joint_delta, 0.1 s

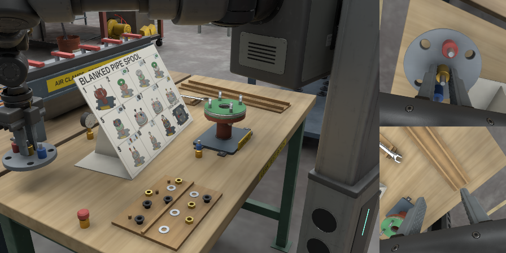R joints 130 48 -121 127 -75 21 0, 427 -327 318, 0 -1 -100, -27 -96 1, 57. L joints 97 63 -122 88 -64 4 -41, 475 539 102, 0 0 -100, 41 -91 0, 21. Torso joints 814. Base. Camera -389 804 541, 65 -63 -42, -69 -72 0

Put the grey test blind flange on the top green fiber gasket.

R501505499504500499500500 L509504503511490497506480
